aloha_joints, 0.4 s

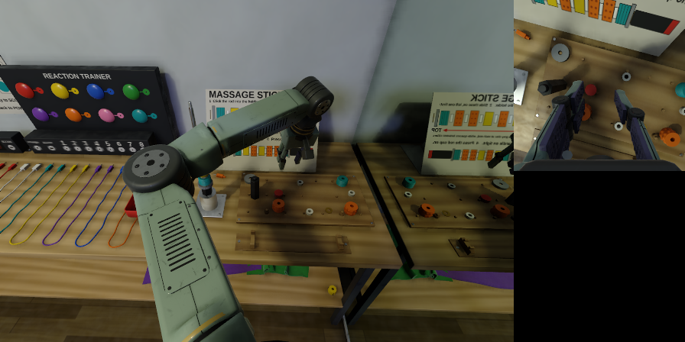R joints -46 94 82 93 102 94 110, 829 34 151, 26 15 -95, 41 -91 -3, 42. Torso joints 617. Base. Head 11 42. Camera 238 17 624, 73 15 -67, 20 -98 0
[-0.810, 1.642, 1.435, 1.627, 1.787, 1.635, 1.922, 0.35, 0.617, 0.000, 0.000, 0.000, 0.201, 0.728]

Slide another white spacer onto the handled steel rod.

[-0.596, 1.551, 1.505, 1.341, 1.859, 1.563, 1.982, 0.35, 0.621, 0.000, 0.000, 0.000, 0.199, 0.728]
